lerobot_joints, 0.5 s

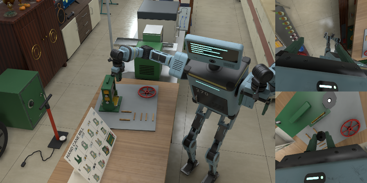R joints -35 86 80 94 90 -110 -101, 359 -614 266, 0 0 -100, -98 -20 0, 29. L joints 20 130 41 103 -42 106 -142, 348 333 494, 0 0 -100, 0 -100 0, 110. Torso joints 419. Base. Camera 1457 558 1390, -58 -53 -62, -65 76 -3
{"right_j1.pos": -34.6, "right_j2.pos": 86.3, "right_j3.pos": 79.6, "right_j4.pos": 94.2, "right_j5.pos": 89.5, "right_j6.pos": -109.7, "right_j7.pos": -101.0, "right_grip.pos": 26, "left_j1.pos": 19.5, "left_j2.pos": 129.9, "left_j3.pos": 41.5, "left_j4.pos": 103.2, "left_j5.pos": -41.8, "left_j6.pos": 105.7, "left_j7.pos": -142.3, "left_grip.pos": 100, "t1.pos": 418.7, "forward.pos": 0.0, "left.pos": 0.0, "turn_left.pos": 0.0}

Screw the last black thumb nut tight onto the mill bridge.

{"right_j1.pos": -40.3, "right_j2.pos": 107.3, "right_j3.pos": 81.9, "right_j4.pos": 61.3, "right_j5.pos": 89.3, "right_j6.pos": -106.3, "right_j7.pos": -113.7, "right_grip.pos": 18, "left_j1.pos": 19.6, "left_j2.pos": 129.8, "left_j3.pos": 41.5, "left_j4.pos": 103.2, "left_j5.pos": -41.8, "left_j6.pos": 105.7, "left_j7.pos": -142.3, "left_grip.pos": 100, "t1.pos": 418.6, "forward.pos": 0.1, "left.pos": 0.0, "turn_left.pos": 0.0}
